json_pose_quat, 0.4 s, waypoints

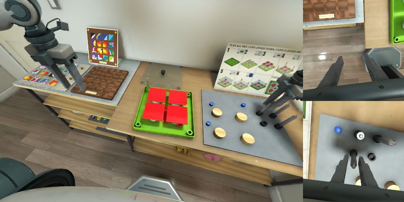R 618 -544 89, 0 0 -100, -100 0 0, 30. L 431 388 258, 0 0 -100, 0 -100 0, 60. Base. Camera 131 13 586, 64 11 -76, 17 -99 0
{"right": {"position": [0.618, -0.544, 0.089], "rotation": [0.001, -0.706, 0.708, 0.001], "gripper": 0.030}, "left": {"position": [0.431, 0.388, 0.258], "rotation": [0.001, 1.000, -0.001, 0.001], "gripper": 0.060}, "base": [0.000, 0.000, 0.000]}

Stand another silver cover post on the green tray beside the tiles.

{"right": {"gripper": 0.007}}
